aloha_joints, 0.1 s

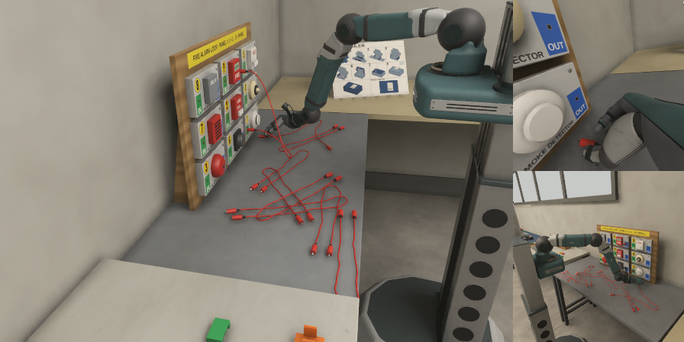R joints 24 86 74 -41 68, 717 -253 830, 77 27 -58, 31 -95 -3, 14, tips 15 26 124, 15 67 125, 6 44 74. Torso joints 796. Base. Camera 155 1236 1442, 34 -83 -45, -93 -36 -4
[0.421, 1.508, 1.283, -0.716, 1.185, 0.15, 0.015, 0.026, 0.124, 0.015, 0.067, 0.125, 0.006, 0.044, 0.074, 0.796, 0.000, 0.000, 0.000]

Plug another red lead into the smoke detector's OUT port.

[0.415, 1.552, 1.214, -0.689, 1.183, 0.15, 0.015, 0.026, 0.124, 0.015, 0.066, 0.125, 0.006, 0.044, 0.074, 0.796, 0.000, 0.000, 0.000]
